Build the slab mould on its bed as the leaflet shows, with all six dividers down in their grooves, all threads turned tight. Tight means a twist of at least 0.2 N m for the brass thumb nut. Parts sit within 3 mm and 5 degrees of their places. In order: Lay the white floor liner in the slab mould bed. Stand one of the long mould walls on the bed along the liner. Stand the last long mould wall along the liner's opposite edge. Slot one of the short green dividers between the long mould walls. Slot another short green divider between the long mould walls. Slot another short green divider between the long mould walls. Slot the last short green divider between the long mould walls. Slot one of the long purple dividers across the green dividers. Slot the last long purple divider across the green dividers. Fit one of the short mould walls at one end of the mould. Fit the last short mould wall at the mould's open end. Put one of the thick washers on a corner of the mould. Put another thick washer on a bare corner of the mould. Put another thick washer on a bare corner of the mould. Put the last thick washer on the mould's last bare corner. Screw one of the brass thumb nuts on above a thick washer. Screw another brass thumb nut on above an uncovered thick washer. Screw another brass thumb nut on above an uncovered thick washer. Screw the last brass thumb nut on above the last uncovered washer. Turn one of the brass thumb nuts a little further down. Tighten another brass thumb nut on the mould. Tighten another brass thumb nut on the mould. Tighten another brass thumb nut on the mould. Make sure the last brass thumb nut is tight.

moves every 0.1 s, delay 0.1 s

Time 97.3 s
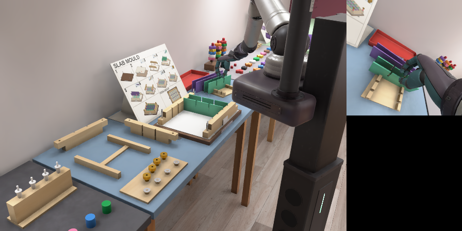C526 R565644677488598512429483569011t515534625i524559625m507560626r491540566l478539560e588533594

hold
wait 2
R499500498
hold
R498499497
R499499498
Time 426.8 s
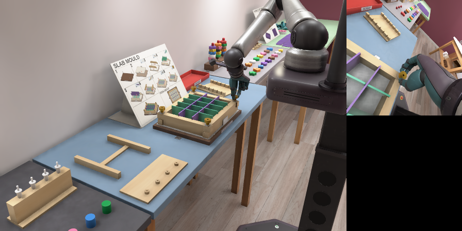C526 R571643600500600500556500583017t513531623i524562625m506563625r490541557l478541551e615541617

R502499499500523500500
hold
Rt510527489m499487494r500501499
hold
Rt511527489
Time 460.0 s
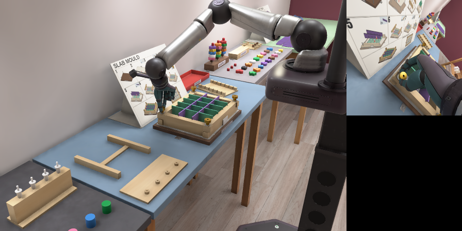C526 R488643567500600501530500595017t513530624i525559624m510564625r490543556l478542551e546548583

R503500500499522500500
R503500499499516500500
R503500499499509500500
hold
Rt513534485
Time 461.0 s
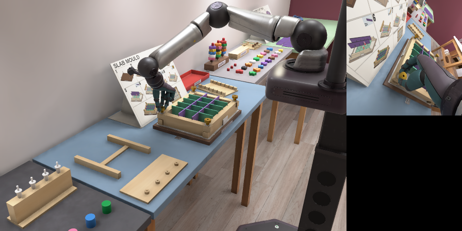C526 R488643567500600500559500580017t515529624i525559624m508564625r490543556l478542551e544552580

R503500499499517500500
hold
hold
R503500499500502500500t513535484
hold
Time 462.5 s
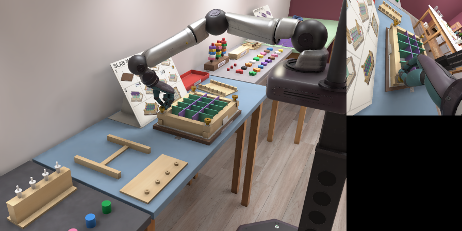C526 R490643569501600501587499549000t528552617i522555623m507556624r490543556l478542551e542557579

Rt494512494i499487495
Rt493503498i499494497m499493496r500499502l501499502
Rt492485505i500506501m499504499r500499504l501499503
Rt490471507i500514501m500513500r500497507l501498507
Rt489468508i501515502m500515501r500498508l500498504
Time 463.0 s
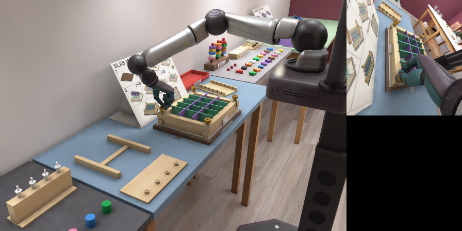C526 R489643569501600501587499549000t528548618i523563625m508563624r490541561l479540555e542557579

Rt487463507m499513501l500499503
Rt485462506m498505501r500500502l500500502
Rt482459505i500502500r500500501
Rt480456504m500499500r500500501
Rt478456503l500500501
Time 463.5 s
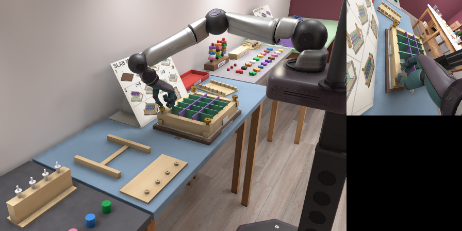C526 R490642570501600501588499548017t525540619i524571625m506572625r490540566l478540558e543557579

Rt476456502
Rt475459501
Rt497502500l501499501
Rt510519503
Rt513523503
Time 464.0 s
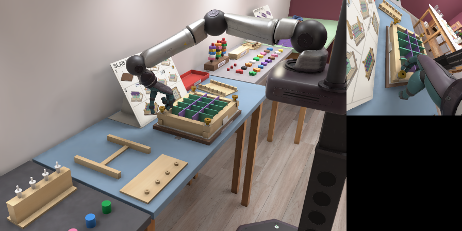C526 R489643566500600500587500550050t506507623i524571625m507571625r490540566l479539559e542557578

Rt509515501
R501497500t504508500
R501485500e500486498
R504472501500498500500e503475501
R515462505500490500500e513459510
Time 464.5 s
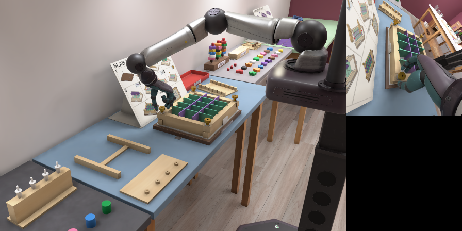C526 R489637567500600500586500551034t515522625i524571625m507571625r490540566l479539560e542553578

R528461511500479500500e523447517
R543473517500468500500e534444524
R553487521500461500500
R559499522500457500500
R560502522500455500500
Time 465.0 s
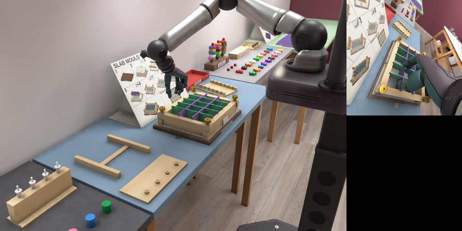C526 R506629575499600500555500584034t515523625i524571625m507571625r490540566l479539560e557531589

R560503522500455499500
R560503522500455499500e557467522
R560503522500455499500e562469520
R560503521500455500500e568471517
R560503521500456500500e574472512
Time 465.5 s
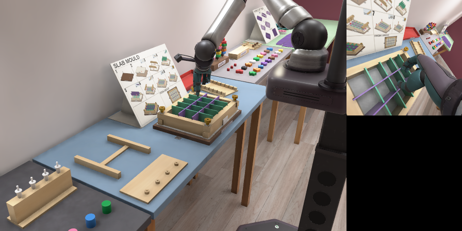C526 R532631586500600500488500599034t515523625i524571625m507571625r490540566l479539560e583516599

R560503521500456500500e581474507
R559503521500455500500e588478502
R559503521500455500500e595483496
R559504521500455501500
R557506520500457501500
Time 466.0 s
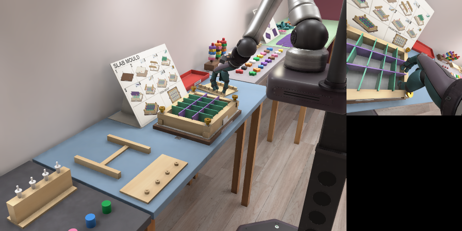C526 R557633595500600500427500569034t515523625i524571625m507571625r490540566l479539560e622507600

R548510517500465500500
R535515513501475500500
R519517508500487500500
R507518504
R501517501500499500500
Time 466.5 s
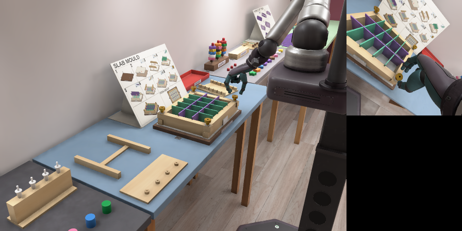C526 R572640601500600500408500539034t515523625i524571625m507571625r490540566l479539560e646513599

R499516500
R500511499
hold
hold
hold
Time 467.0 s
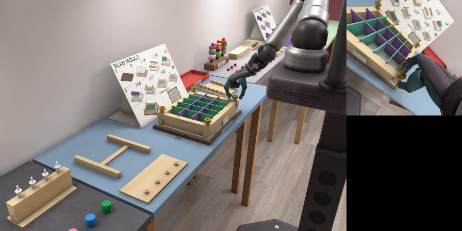C526 R571643601500600500408500539034t515523625i524571625m507571625r490540566l479539560e646518602

hold
hold
hold
R499499499
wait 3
Rt500505500i500495500m500495500
hold
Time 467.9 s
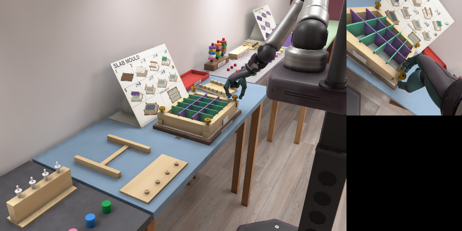C526 R571643601500600500408500539033t515523625i524571625m507571625r490540566l479539560e645518602

Rt500505500i500495500
Rt500505500i500495500m500495500
Rt500505500i500495500m500495500
Rt500500499i500495500
Rt500506498i499497499
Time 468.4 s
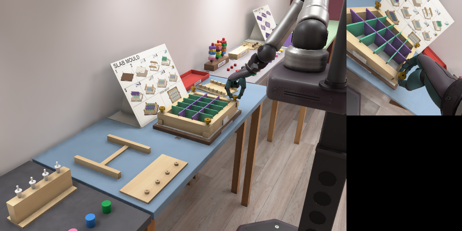C526 R571643601500600500408500539021t515528624i524563626m507564626r490540566l479539560e645518602

Rt502520493i498492497m499492496r500500497l500500498
Rt503532488i497486495m499486494
Rt504535485i498484494m499484492r500500497l501500497
Ri498484494r500500497l501501497
Rr500500497
Rr500500497l500500498
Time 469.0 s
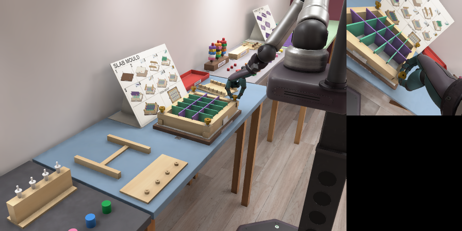C526 R571643601500600500408500539017t515531624i525562625m506563625r490540562l479540556e646518602

Rr500500497l500500498
hold
Rr500501497l500501498
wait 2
R499500499500501500500r500501499l500501498
R499500499500511500500
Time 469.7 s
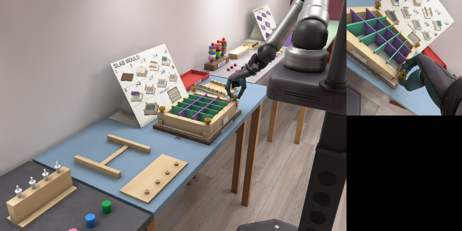C526 R571643601500600500408500540017t515531624i525562625m506563625r490541557l478541552e645518602

R499500499500522500500e488503507
R499499500500531500500r499501499
R499499500500534500500
R499499500500534500500
R499500500501532499500e477513514
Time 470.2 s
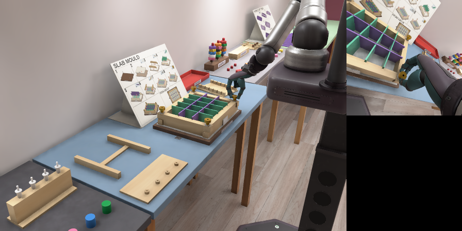C526 R571643600499600499436500577016t512531624i525561625m506563625r490542556l478541551e638520606

R500500500501523499500
Rt508533486i496485494r500501499
hold
R500499500500501500500
hold
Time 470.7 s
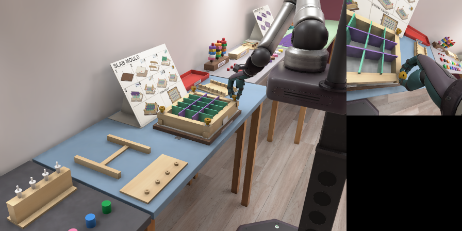C526 R571643600500600500448500585017t513531624i524562625m506563625r490543556l478541551e634523609

R500499500500502500500t509533486i497484494
R500499500500512500500
R500500500500521500500
R500500500500521500500
R500500500500515500500
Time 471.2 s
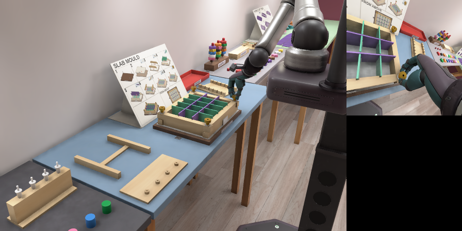C526 R571643600500600500464500593017t514531624i524562625m506563624r490543556l478541551e630525610

hold
hold
hold
R500499500501512500500e492509506
R500499500501522500500
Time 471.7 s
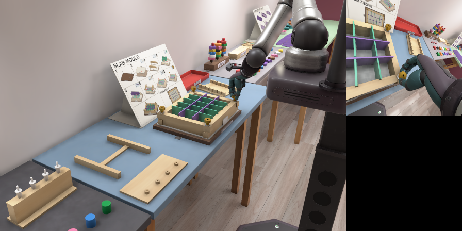C526 R571643600499600500477500597017t515531624i524562625m506562624r490543556l478541551e629527611

R500500500500522500500
R500500500500515499500
hold
hold
hold
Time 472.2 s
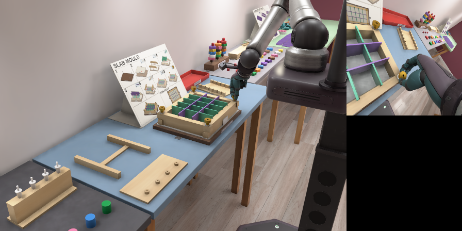C526 R571643600500600500494500600017t514531624i524562625m506562624r490543556l478541551e624530614

hold
R500499500500512500500e496509503
R500499500500522500500
R500500500500522500500
R500500500500515500500
hold
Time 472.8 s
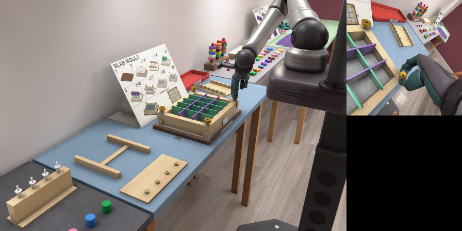C526 R571643600500600500514500599017t514531624i524562625m506563624r490543556l478541551e621534615

hold
hold
R501499499500512500500
R501499499500522500500e491514504
R501500499500523500500
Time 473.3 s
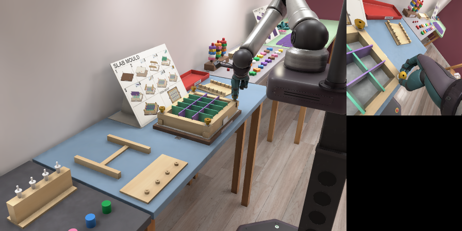C526 R571643600500600500529500596017t514531624i524562625m506563624r490543556l478541551e619536616

R501500500500515500500
R501499500500507500500
hold
hold
hold
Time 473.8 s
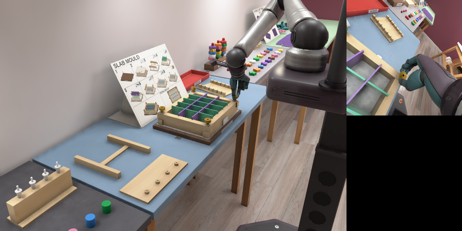C526 R571643601500600500541500591017t514531624i524562625m506563624r490543556l478541551e618539616

R501500499500512500500
R501500499500522500500e494513503
R501499499500523500500t509533485i497483493
R501499499500515500500
hold
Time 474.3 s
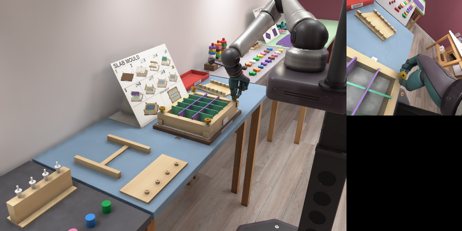C526 R571643601500600500561500579017t513531624i524562625m506563624r490543556l478541551e616542617

hold
hold
R501499499500512500500
R501499499500523500500e497512502
R501500499500523500500
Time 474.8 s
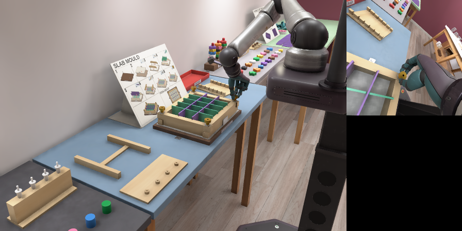C526 R571643601500600500574500568017t513531624i524562625m506563624r490543556l478541551e616544618

R501499499500515500500
R501499499500507500500
Rt511533485i497483493
hold
hold
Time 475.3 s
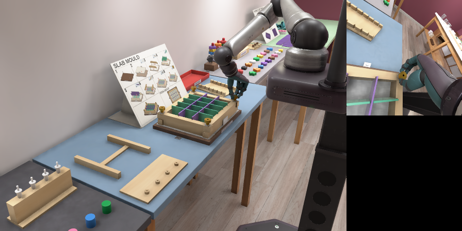C526 R571643601500600500579500561017t513531624i525562625m506563625r490543556l478541551e615546618

R501499499500512500500
R501499499500522500500e500511501
R501499499500523500500
R501499499500515500500t512533485i496482493
R501499499500507500500
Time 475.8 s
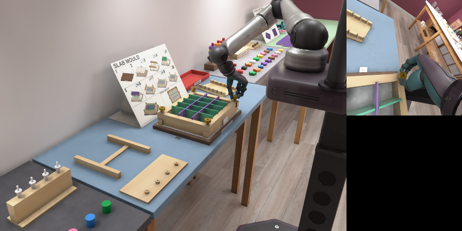C526 R571643601500600500591500542016t512531624i525561625m506563625r490543556l478541551e616549618

hold
hold
R501500499500513500500t514533485e494493499
R501499499500523500500
R501499499500523500500
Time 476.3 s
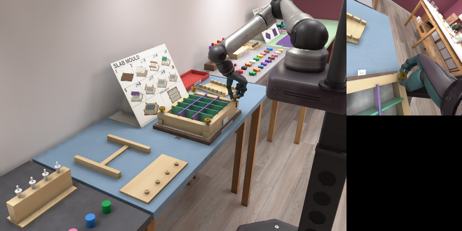C526 R571643601500600500596500529016t513531624i525561625m506563625r490543556l478541551e615547618

R501499499500515500500
hold
hold
Rt515534485i495482492
hold
hold
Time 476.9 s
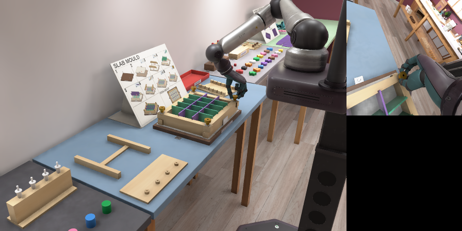C526 R571643600500600500598500517017t513531624i523562625m506562624r490543556l478541551e615548618

R501500500500513500500
R501500500500523500500
R500500501500523500500
R500499501500516500500
Rt516535484m499486494
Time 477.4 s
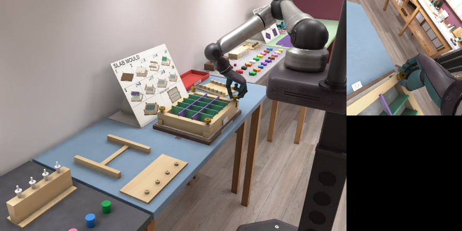C526 R571643600500600500600500497017t512531624i523562625m506562624r490543556l478541551e616549619

hold
hold
R501500500500513501500
R501500500500523501500t518535483
R501500500500523500500
